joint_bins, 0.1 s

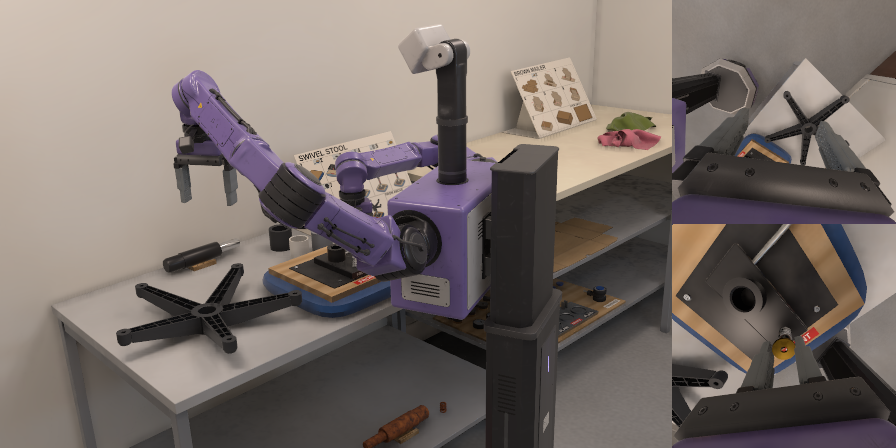R joints 91 56 93 127 56 113 84, 393 -164 845, 0 0 -100, -77 -64 0, 31. L joints 160 52 49 87 4 -145 4, 440 345 1134, 0 0 -100, 98 17 0, 94. Torso joints 613. Base. Camera -543 1492 1600, 48 -81 -34, -87 -49 -6

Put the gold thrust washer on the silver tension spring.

127 128 127 128 127 127 129 75 128 128 128 128 128 128 128 255 128 128 128 128
